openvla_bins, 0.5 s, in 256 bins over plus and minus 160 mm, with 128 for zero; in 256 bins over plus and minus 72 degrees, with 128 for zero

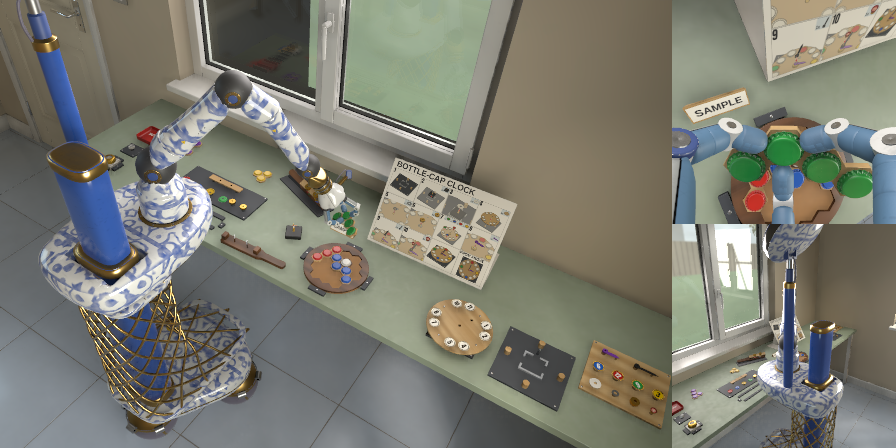R 36 -25 1781, 47 58 67, 18 68 -71, 30, tips 0 -23 132, 20 11 132, -20 10 133. Base. Camera 1352, 6 -73 -69

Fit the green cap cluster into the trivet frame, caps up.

151 197 139 129 104 176 26 128 128 128 128 128 128 128 128 128 128 128 128
